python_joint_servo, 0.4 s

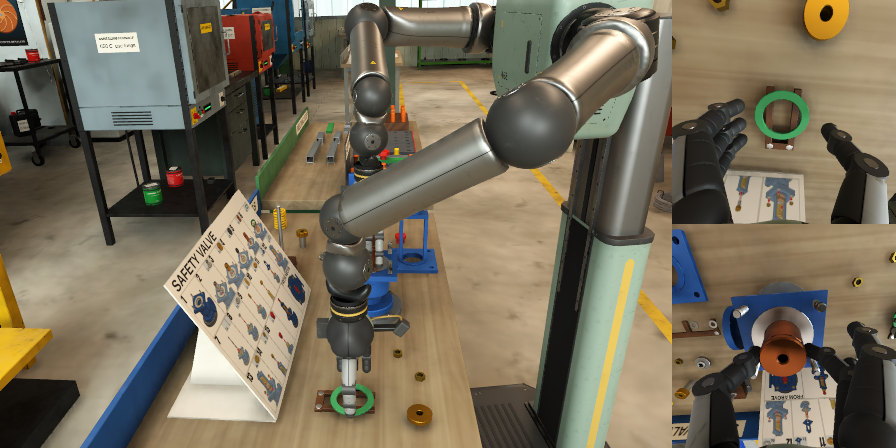R joints 97 -3 -114 91 -65 5 104, 455 75 945, 1 1 -100, 17 99 1, 45, tips 0 -33 145, 23 77 145, 0 29 146, -23 79 144. L joints 81 49 -114 82 -58 -2 24, 526 368 825, -1 0 -100, 17 99 -1, 88, tips 0 54 145, 23 -52 147, 0 -52 147, -23 -52 147. Torso joints 827. Base. Camera 586 1059 1434, -6 -91 -40, -100 8 -4
right.servo_j([1.689, -0.057, -1.992, 1.591, -1.135, 0.093, 1.814])
right.gripper.move(0.045)
right.move_thumb(0.000, -0.033, 0.145)
right.move_index(0.023, 0.077, 0.145)
right.move_middle(0.000, 0.029, 0.146)
right.move_ring(-0.023, 0.079, 0.144)
left.servo_j([1.405, 0.860, -1.995, 1.436, -1.012, -0.033, 0.422])
left.gripper.move(0.088)
left.move_thumb(0.000, 0.054, 0.145)
left.move_index(0.023, -0.052, 0.147)
left.move_middle(0.000, -0.052, 0.147)
left.move_ring(-0.023, -0.052, 0.147)
torso.move(0.827)
base.move(0.000, 0.000, 0.000)

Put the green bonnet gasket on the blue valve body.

right.servo_j([1.677, -0.068, -2.015, 1.577, -1.111, 0.086, 1.812])
right.gripper.move(0.030)
right.move_thumb(0.000, -0.011, 0.138)
right.move_middle(0.000, -0.004, 0.133)
left.servo_j([1.400, 0.857, -1.996, 1.431, -1.006, -0.033, 0.420])
left.move_middle(0.000, -0.053, 0.146)
torso.move(0.830)
